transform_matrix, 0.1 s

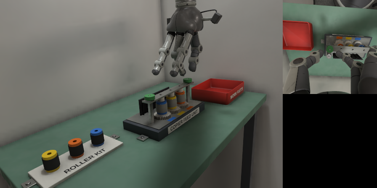R 641 -177 147, 0 0 -100, -22 98 0, 38, tips 0 -32 176, 30 122 159, 0 29 178, -30 122 159. Camera 180 319 276, 79 -54 -30, -58 -81 -9
matrix: -0.975 -0.222 -0.002 0.641 -0.222 0.975 0.001 -0.177 0.001 0.001 -1.000 0.147; gripper: 0.038; thumb: 0.000 -0.032 0.176; index: 0.030 0.122 0.159; middle: 0.000 0.029 0.178; ring: -0.030 0.122 0.159

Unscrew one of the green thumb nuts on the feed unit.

matrix: -0.975 -0.224 -0.002 0.641 -0.224 0.975 0.001 -0.177 0.002 0.001 -1.000 0.142; index: 0.030 0.126 0.155; middle: 0.000 0.030 0.178; ring: -0.030 0.126 0.155
